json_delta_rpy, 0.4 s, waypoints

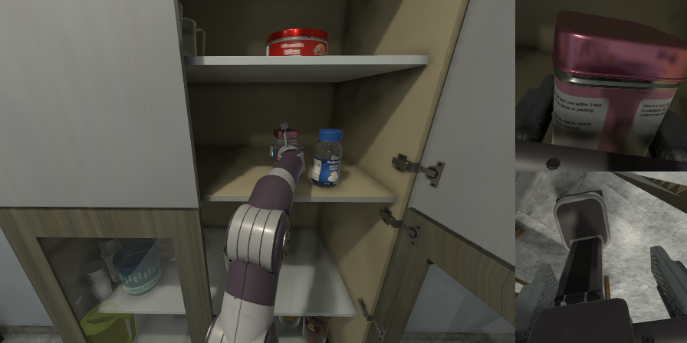R 300 -188 223, 0 0 -100, 0 -100 0, 94. L 593 525 603, 72 69 -5, 69 -72 -1, 80. Camera 8 69 781, 65 67 -35, 72 -70 0

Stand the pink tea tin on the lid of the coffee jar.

{"right": {"position": {"x": -1.2, "y": -0.7, "z": 0.1}, "rotation": {"roll": 0.1, "pitch": -0.1, "yaw": 0.0}}, "left": {"position": {"x": -80.8, "y": -72.3, "z": 93.7}, "rotation": {"roll": 0.2, "pitch": -0.1, "yaw": 0.1}, "grip": 0.75}}
